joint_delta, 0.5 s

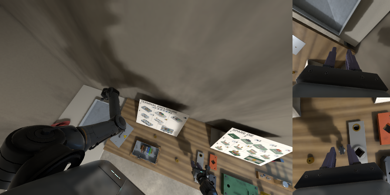R joints 32 59 -112 82 17 -14 -103, 312 -382 56, 47 17 -87, 35 -94 0, 36. L joints 24 -7 64 71 53 -71 -166, 354 486 111, 12 -12 -98, 80 60 3, 32. Torso joints 757. Base. Camera 210 35 1018, 35 24 -90, 57 -82 0

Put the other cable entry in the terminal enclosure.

R499500499501501498498500 L409496395553421463511500 B500500500
